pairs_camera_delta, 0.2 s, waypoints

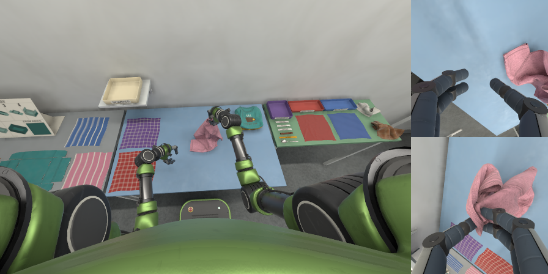R 34 -113 910, -25 11 96, 46 89 2, 0, tips 0 -7 142, 12 9 145, -12 8 145. L -194 119 893, 24 34 91, 49 -85 19, 32, tips 0 24 145, 12 -25 147, -12 -24 147. Base. Camera 1774, 0 -48 -88

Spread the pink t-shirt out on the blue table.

R: position x=+16 y=-19 z=+26 rotation rx=+0.4 ry=+0.5 rz=+0.9 thumb thumb_x=+0 thumb_y=+14 thumb_z=-7 index index_x=+0 index_y=-12 index_z=-5 middle middle_x=+0 middle_y=-12 middle_z=-5 | L: position x=+13 y=+11 z=+11 rotation rx=-0.6 ry=-1.9 rz=+2.7 grip=-1 thumb thumb_x=+0 thumb_y=+0 thumb_z=+0 index index_x=+0 index_y=+1 index_z=-1 middle middle_x=+0 middle_y=+0 middle_z=-1 | base forward=+0 left=+0 turn_left=+0.0
